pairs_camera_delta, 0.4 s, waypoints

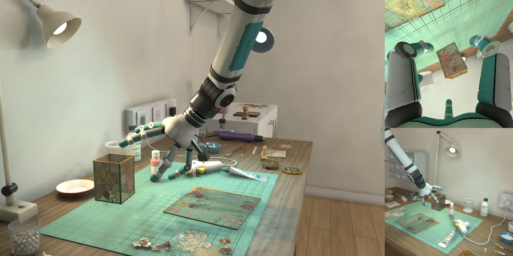R -99 87 912, -65 71 28, -75 -66 -6, 158, tips 0 -59 146, 70 -23 147, 64 89 136, -64 89 136, -70 -23 147. Camera 391, 1 -98 -20

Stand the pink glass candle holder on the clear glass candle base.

position x=-52 y=+20 z=+21 rotation rx=-1.9 ry=+7.7 rz=+6.8 thumb thumb_x=+0 thumb_y=+0 thumb_z=+1 index index_x=+0 index_y=+0 index_z=+0 middle middle_x=+0 middle_y=+0 middle_z=+0 ring ring_x=+0 ring_y=+0 ring_z=+0 little little_x=+0 little_y=+0 little_z=+0
